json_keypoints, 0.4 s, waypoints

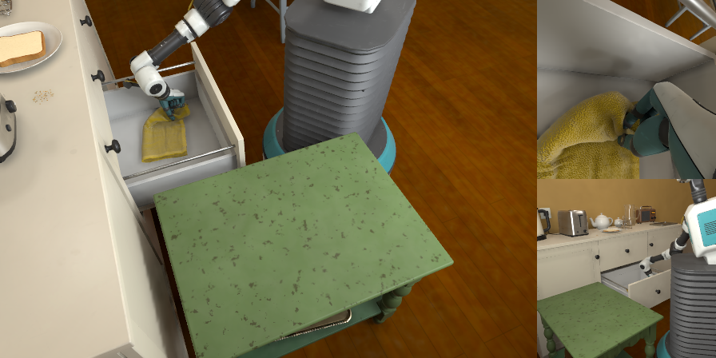R 341 -516 383, 14 12 -98, -95 -25 -17, 0, tips 9 34 125, 17 48 125, 6 45 63, -10 43 56, -22 42 51. Camera 1096 310 1383, -53 -29 -80, -48 88 0
{"arm": {"points": [324.3, -530.7, 500.9, 350.5, -513.9, 384.6, 331.5, -518.9, 381.3], "thumb": [9.4, 34.4, 124.8], "index": [17.2, 48.4, 124.7], "middle": [6.3, 45.0, 62.9], "ring": [-9.7, 42.9, 55.7], "little": [-22.0, 41.7, 50.8]}}

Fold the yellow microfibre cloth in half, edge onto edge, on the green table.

{"arm": {"points": [332.5, -525.6, 496.9, 360.9, -510.6, 380.8, 342.0, -515.9, 377.2], "thumb": [15.6, 49.2, 120.5], "index": [19.7, 35.4, 119.1], "middle": [6.3, 44.5, 63.3], "ring": [-9.8, 42.5, 55.9], "little": [-21.7, 41.7, 50.8]}}
